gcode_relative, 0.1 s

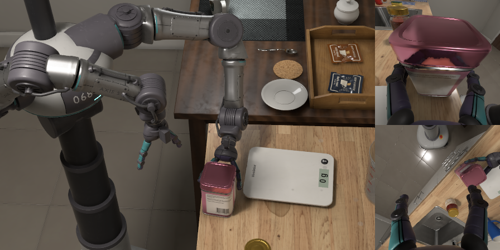R 324 38 267, 0 0 -100, 0 100 0, 83, tips 0 -50 96, 8 49 97, -8 49 97. L 343 189 63, 54 -76 -37, -82 -58 0, 83, tips 0 49 96, 8 -48 97, -8 -48 97. Camera 1081 -436 1251, -57 41 -71, 64 77 -6

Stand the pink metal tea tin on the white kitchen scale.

T2 G91 G1 X0.9 Y-1.8 Z-0.3 A0.0 B0.0 C0.0 S70.9
T2 M100 (thumb) 0.0 -3.5 0.1
T2 M100 (index) 0.0 3.6 0.1
T2 M100 (middle) 0.0 3.6 0.1
